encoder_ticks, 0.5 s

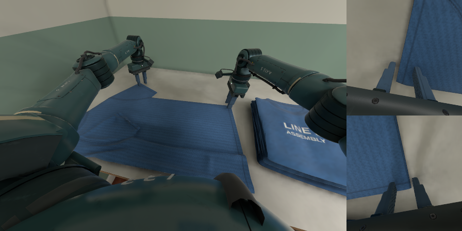R joints 92 -3 -98 32 -81 89 -70, 610 -40 24, -3 0 -100, 97 26 -3, 32. L joints 87 34 -80 25 -99 94 -118, 602 459 24, -3 0 -100, -95 31 3, 34. Torso joints 259. Base. Head 24 46. Camera 103 33 389, 64 28 -72, 40 -91 0
3095,2015,934,2414,1123,3059,1249,32,3043,2439,1141,2330,919,3113,705,34,259,0,0,2048,2320,2570

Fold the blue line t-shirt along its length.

3086,2015,931,2415,1120,3050,1250,32,3033,2434,1141,2321,920,3102,703,34,259,0,0,2048,2319,2570
